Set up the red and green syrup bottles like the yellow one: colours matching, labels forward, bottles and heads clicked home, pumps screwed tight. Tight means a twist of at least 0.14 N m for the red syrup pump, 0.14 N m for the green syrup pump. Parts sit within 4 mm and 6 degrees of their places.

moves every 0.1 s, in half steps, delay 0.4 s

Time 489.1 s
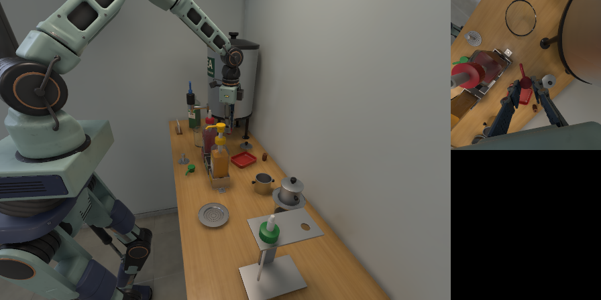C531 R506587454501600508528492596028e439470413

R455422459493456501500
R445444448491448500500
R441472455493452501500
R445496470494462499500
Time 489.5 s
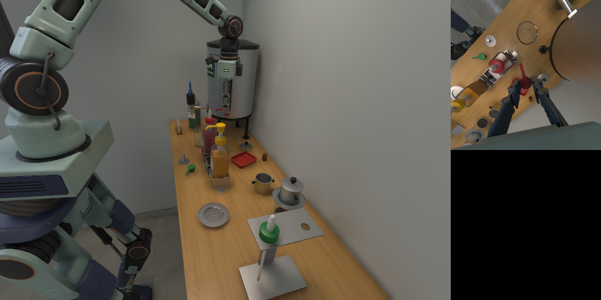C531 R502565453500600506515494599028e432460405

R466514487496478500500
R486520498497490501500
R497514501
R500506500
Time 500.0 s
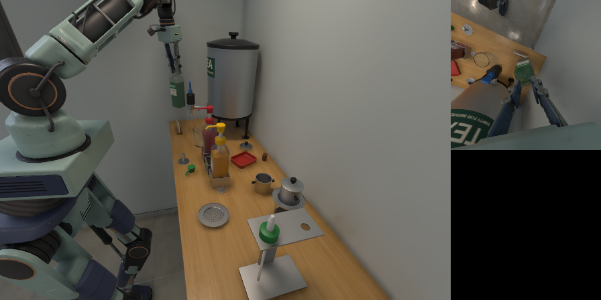C531 R439544510508599510422500563026e444476416

R515490392497520501500e489446405
R518492394498518499500e482452406
R520494395498518499500
R521494393497518501500
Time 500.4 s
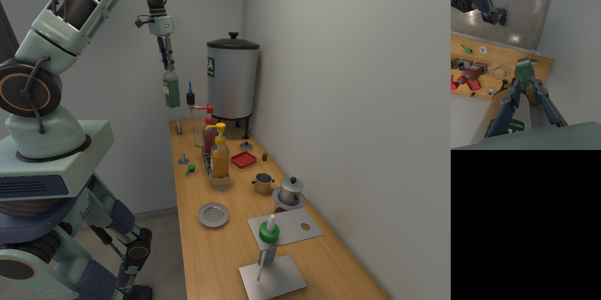C531 R439539489509599509433499575026e446462395

R520494395497518501500e462466412
R519496397498518499500e468476412
R521496397498518499500e471484414
R521496397497518501500e480494414
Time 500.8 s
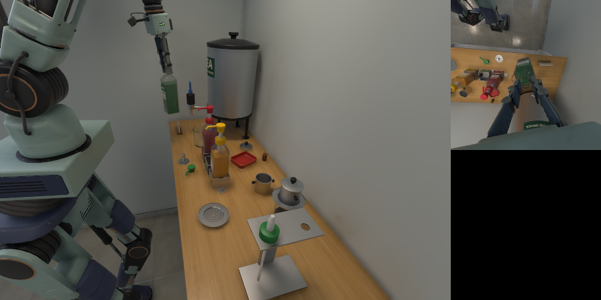C531 R443538466510599508444499583026e439452374

R527500398497518501500
R535504401499518502500e491510414
R545510404499516502500e497516417
R553514414500514500500e504520429
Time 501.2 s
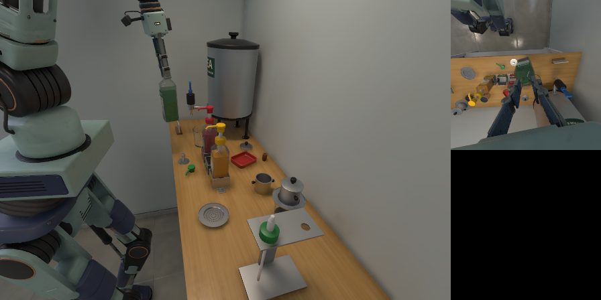C531 R447537443511599506456500590026e433448354

R568526434498514499500e509518456
R578536455500512500500
R586544480500506500500
R590548502
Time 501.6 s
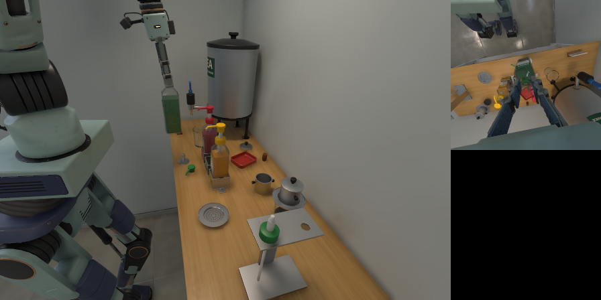C531 R455540425511599505466499594026e432450340

R589550517e559520539
R587550521e568532534
R574546517501500498500e561532526
R556540513
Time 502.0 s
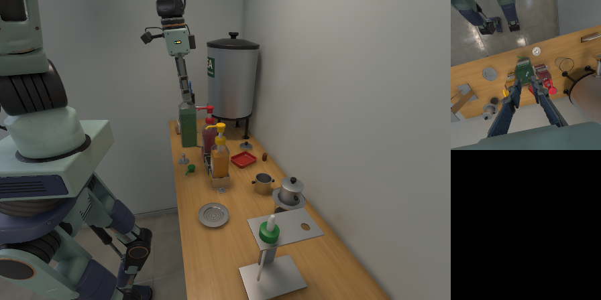C531 R475550418511599503473500596026e438454336

R533532509
R515520507
R503508503
hold
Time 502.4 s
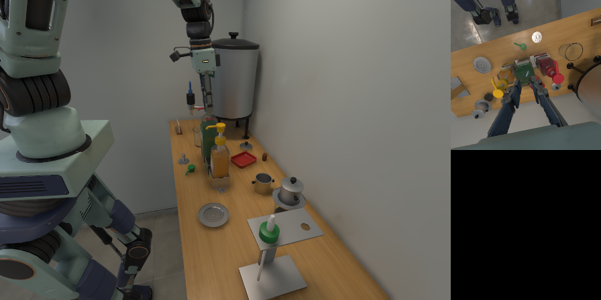C531 R491562421511599503473500596026e451461342

hold
hold
hold
hold
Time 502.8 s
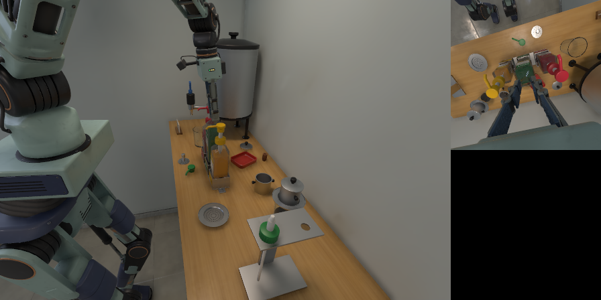C531 R493565422512599503473500596026e454462344

R500496500
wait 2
R501500498
R501504498
R501506498
R500506500
R498510499
R498514499
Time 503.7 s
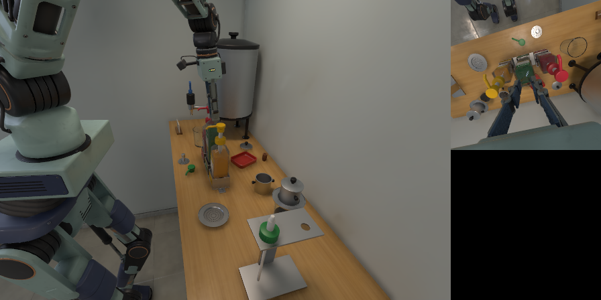C531 R493566422512599503473500596026e454462344

hold
R500500500
hold
hold
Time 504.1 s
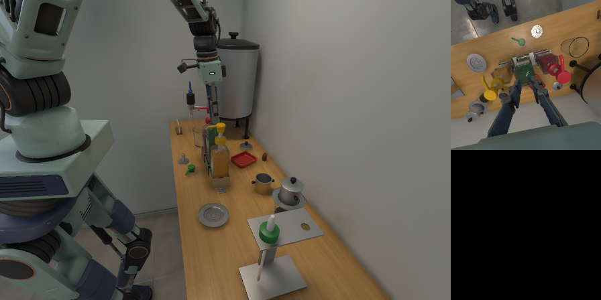C531 R493568422512599503473500596026e455463344

R500510500
R500522500
R498528499e516514503
R498526499
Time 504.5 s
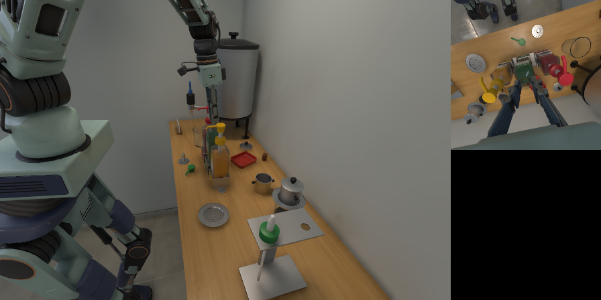C531 R493569422512599503473500596026e455463344

R498524499
R500518500
R500516500
R498516499
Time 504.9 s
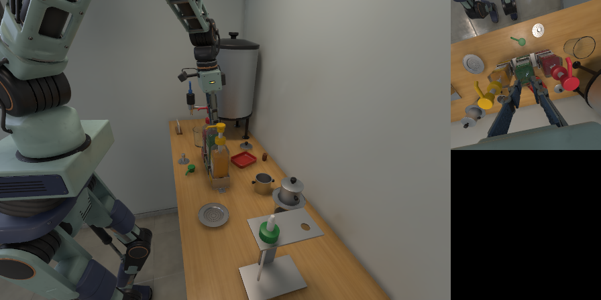C531 R493575422512599503473500596026e457465345

R498526499
R498532499
R499532497
hold
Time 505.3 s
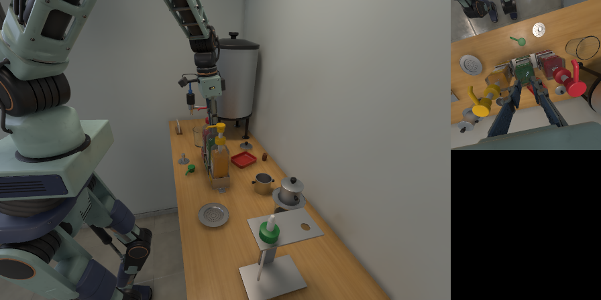C531 R493578422512599503473500596026e459466346

hold
hold
R498512499
R498502499498500504514
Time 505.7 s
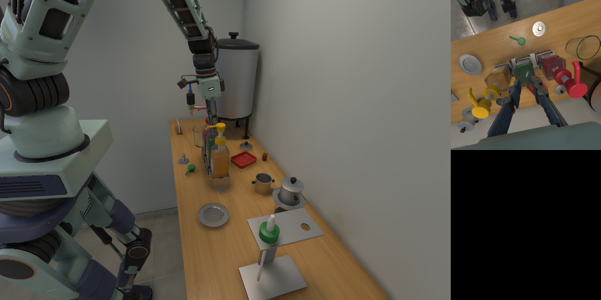C531 R493579422513599504473500596027e459466347

R497500501
hold
hold
hold
hold
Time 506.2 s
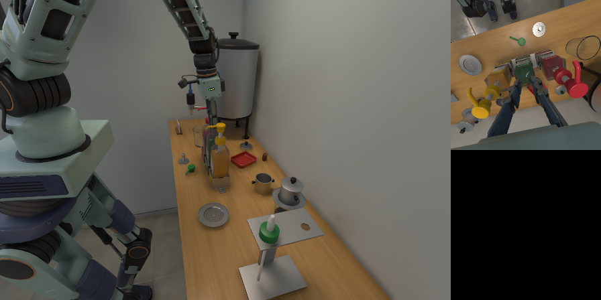C531 R493579422512599503473500596032e459466347

R498484499e495500491
R496466498e486492487
R488442492501504503500e473478483
R480422486499508506503e459470479
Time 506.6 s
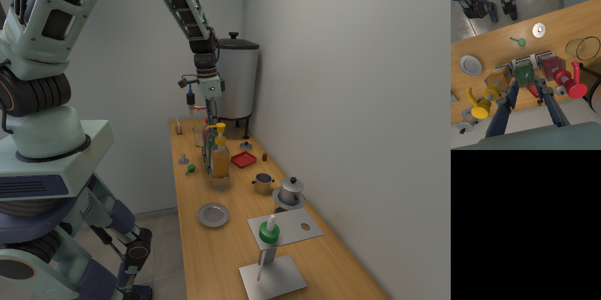C531 R492579422512599503473500596041e459466347

R475414473498510510500e454470472
R478422457498512510503e452476465
R495440434498512510500e456484451
R512462413498508508500e463496443
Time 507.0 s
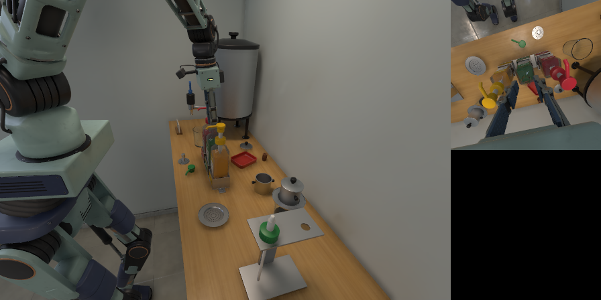C531 R490567420510599503476500597042e453462343

R525482404499504506500e469504439
R529492399498504504500e472510441
R531498400e477514445
R533502405499502502504e481516450
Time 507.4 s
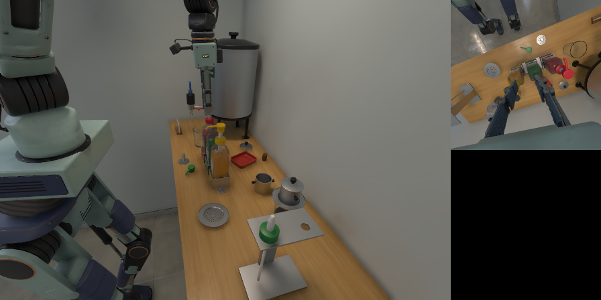C531 R488554409505600501483499598045e445458336

R535504406e483516455
R536504404497502501503e484518458
R536504402e485520460
R536506404e486522463
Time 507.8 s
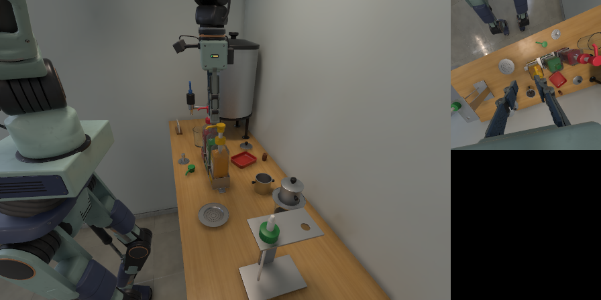C531 R496552385502600502485499599046e438461320

R536506402499502502500e490522465
R536504404499502502503e493522468
R537506405e495524469
R536506404e497524472
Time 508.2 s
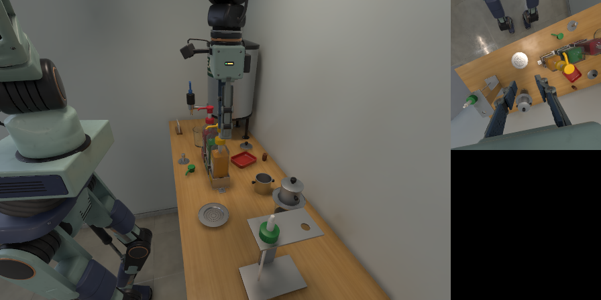C531 R504553364502600501486499599049e434466310

R536504402e499526473
R536504404e505526476
R536506402498502499500e507528479
R536506404497502501503e510528483
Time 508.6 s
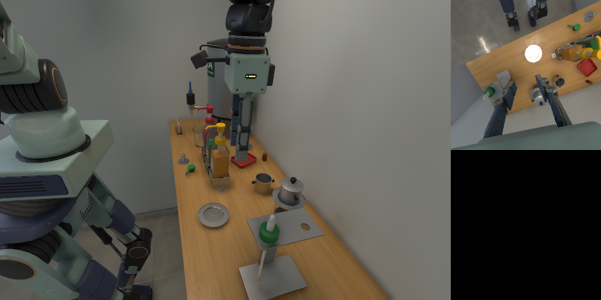C531 R511554346500600501487499599052e433470305

R532512418e514528484
R525518437
R516524461
R507522485
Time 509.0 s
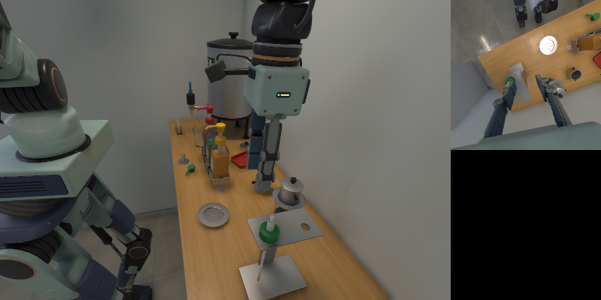C531 R519555324500600501488499599052e434476299

R501512498
hold
R500500500
hold
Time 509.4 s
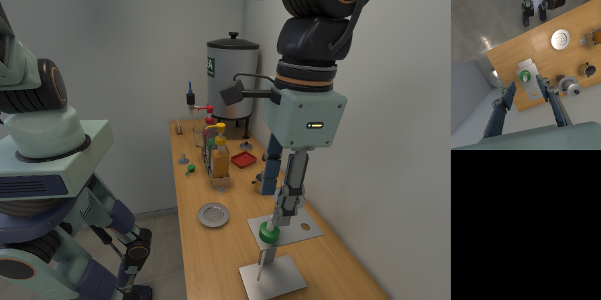C531 R523560312499600501488499599055e437482296

hold
R500510500
R502522501500500500497
R503538499
R501548498501500498496e504522486
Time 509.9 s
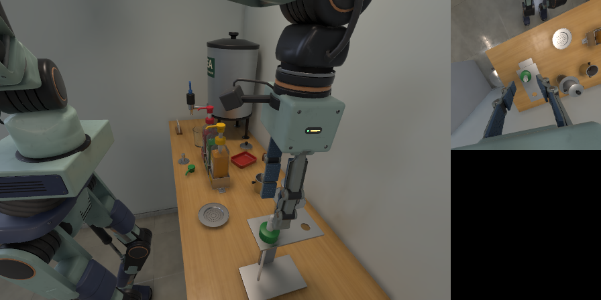C531 R523560312500600500488500599055e437482296

R501548498e502524486
R501540498
R502530501
R499520502
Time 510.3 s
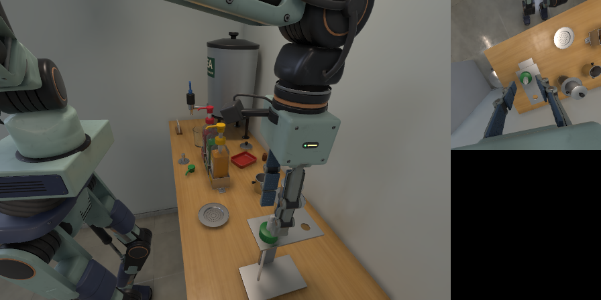C531 R524568312500600500488500599051e438485294

R500510500
hold
R500500500
R499500502500500500471
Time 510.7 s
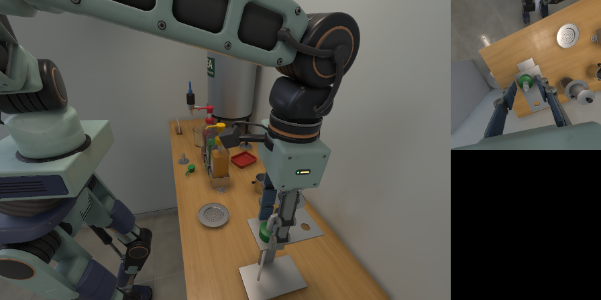C531 R524575312501600501488500599051e439488293

hold
hold
hold
hold
hold
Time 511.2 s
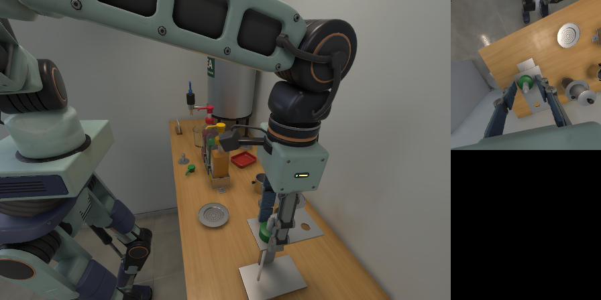C531 R524575312501600500488500599048e439488293

hold
hold
R500484500
R500464500
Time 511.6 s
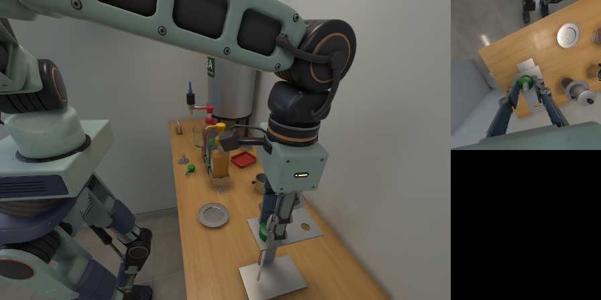C531 R524575312501600500488500599034e439488293

R501434498e493478510
R500412500e491472514
R500398500e493466521
R500396500e495466524
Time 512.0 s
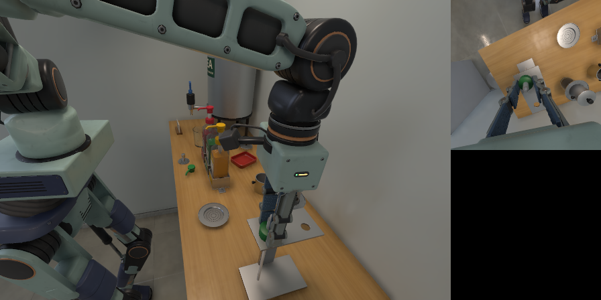C531 R524574312501600501488500599034e438487293

R500394500e499468526
R500398504499498502500e503470528
R496414527499480502500e503474526
R491428553500458500500e503478521
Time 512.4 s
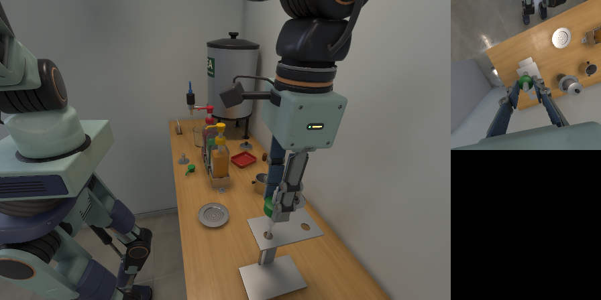C531 R524553312501600501488500599034e436479298

R484452578500438500500e501484516
R480470595499426502500e505490513
R479478603499422502500e510496511
R479478603502422501500e515500511
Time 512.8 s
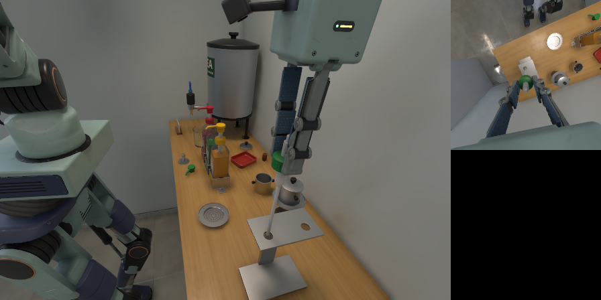C531 R523533316501600501478499597034e436473303

R478478600502420501500e520502514
R478476600502420501500e527504517
R479476603502420501500
R479476603502420501500e525488536
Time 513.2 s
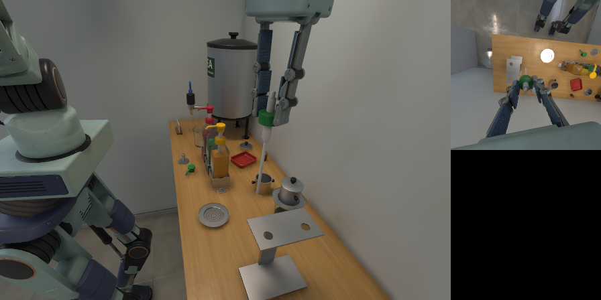C531 R519526334500600500435500576034e437472305

R478478604500420500500e527484541
R477478602500420500500e525484545
R477480602502420501500e526486549
R478482600502420501500e522484552
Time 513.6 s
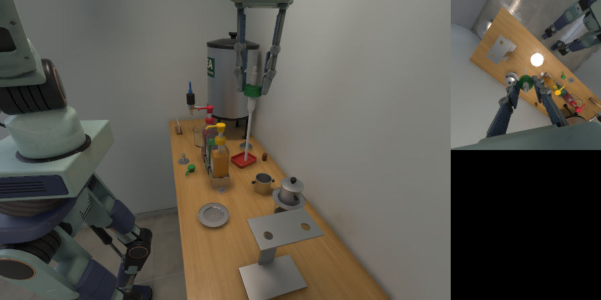C531 R514520359500600501402500518034e443471311

R476486599500420500500e522486552
R475490601501418498500
R473498596502420501500e534506545
R472508593502420501500e526502548
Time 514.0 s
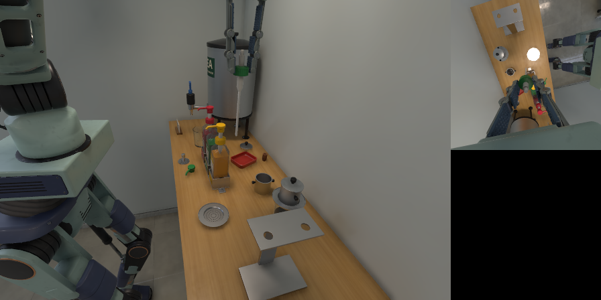C531 R509516381500600500409500459034e449467322

R469528587502422501500
R463544580501424498500
R465554565503434499500
R470552550502448501500
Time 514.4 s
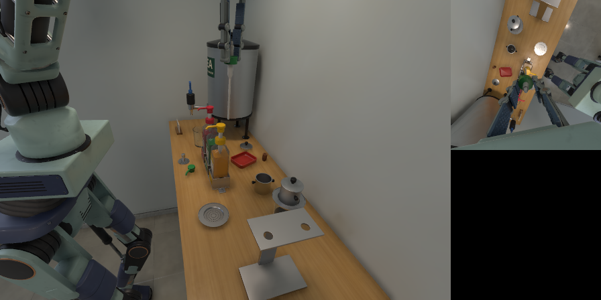C531 R503514402499600500450500414034e455467333

R481540531502468501500
R491528515502484501500
R497512503
R500504500500500500500
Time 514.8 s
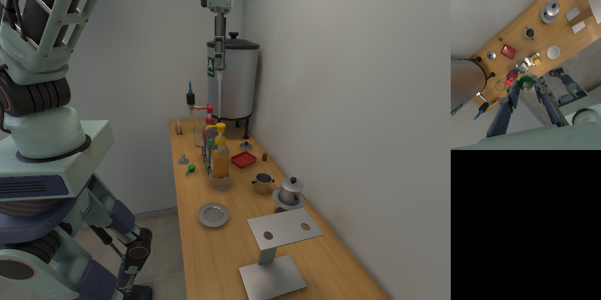C531 R495524418500600500500500400034e462472339

hold
hold
hold
R501514498
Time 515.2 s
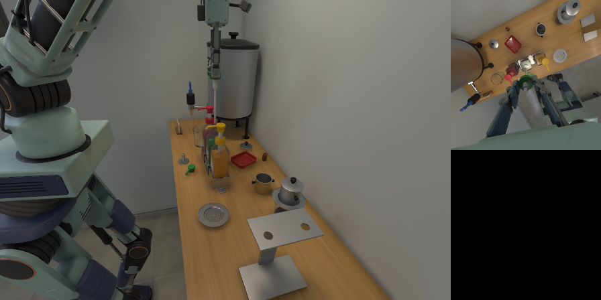C531 R493529421500600501512501401034e464474339

R501532498e509514491
R499558497e515524487
R501580498e518528484
R500594500e521532488
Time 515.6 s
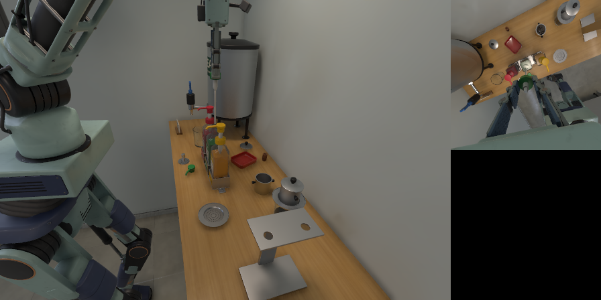C531 R493529422500600501512501401034e464474339

R500600500e520534490
R500588500e519532491
R500572500
R500548500
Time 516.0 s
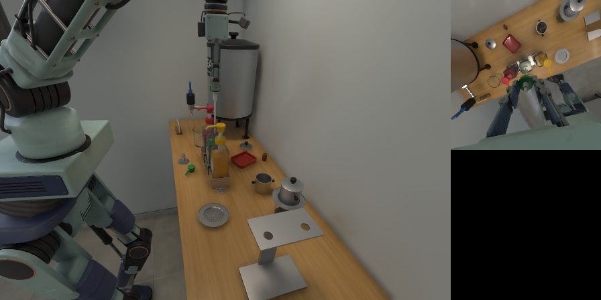C531 R493544421500600500512500401034e468480337

R500530500
R501512498
R500502500
hold
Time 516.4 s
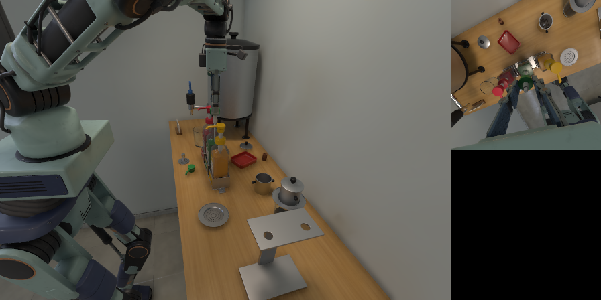C531 R493562421499600500512500401034e472486336

hold
hold
R500500500
hold
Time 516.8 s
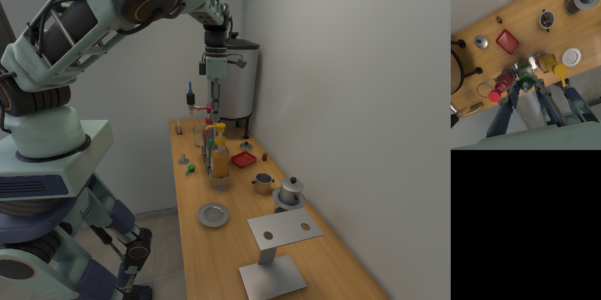C531 R493564421500600500512500401034e472486336

hold
R500514500
R499528502
R499534502
R500532500
R500524500
R500518500500492500500
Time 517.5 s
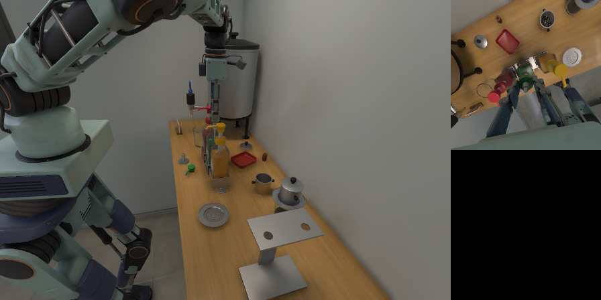C531 R493567422500600500512500401034e473487336

R501510498500454500500e511528490
R501506498501412498500e515540487
R501504498501392498500
R500502500500398500500
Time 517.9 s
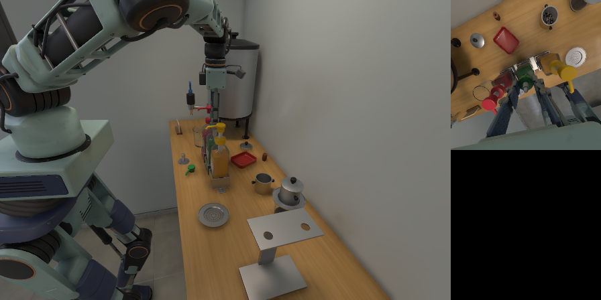C531 R493573422500600500514500401034e474489336

R502502501500434500500e511526496
R502500501
hold
hold
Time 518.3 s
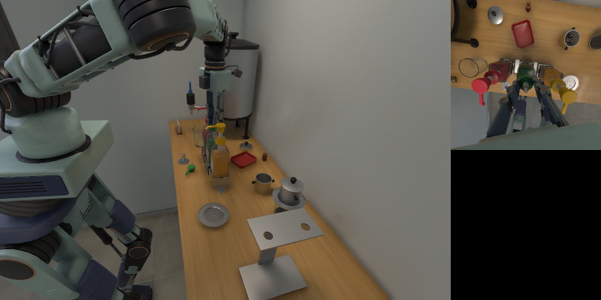C531 R493574421500600501569500428034e476495334

R500504500
R500508500500508500500
R500508500499546502500
R503504499499588502500e491474505
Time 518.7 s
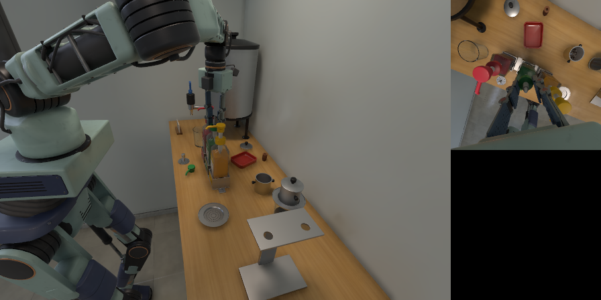C531 R494574421500600501582501442034e478499334

R503504499500608500500
R503504499500612500500e486466507
R503504499502612501500
R503504499502614501500
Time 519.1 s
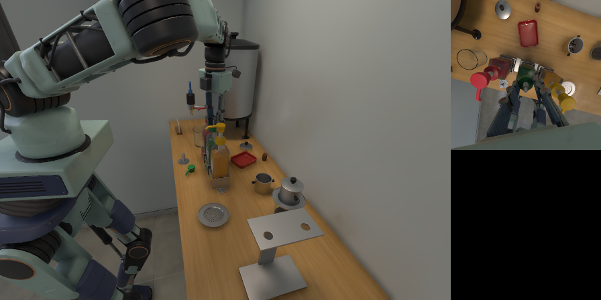C531 R493575421500600501566501425034e477497334

R503504499502616501500e482462511
R503504499502614501500
R503504497502612501500e480464515
R503504497500614500500
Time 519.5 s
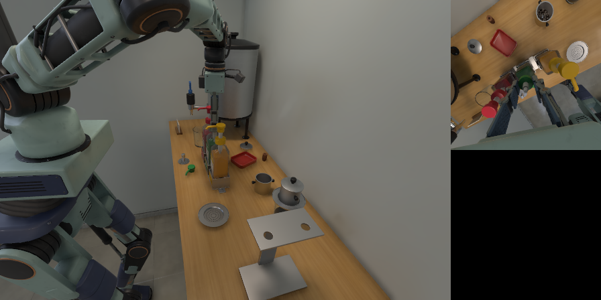C531 R493575422500600501480501402034e473487337

R502504496500614500500e476460520
R502504496500612500500
R502504496499614502500
R502504496499614502500e475464526
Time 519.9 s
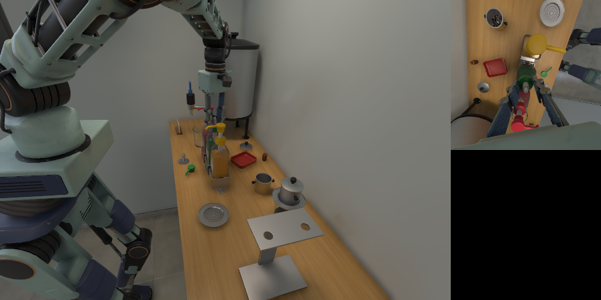C531 R493575422500600501413500451034e468479340

R502504496499614502500
R502502496499612502500
R502502496499612502500e474470528
R502502496501612503500
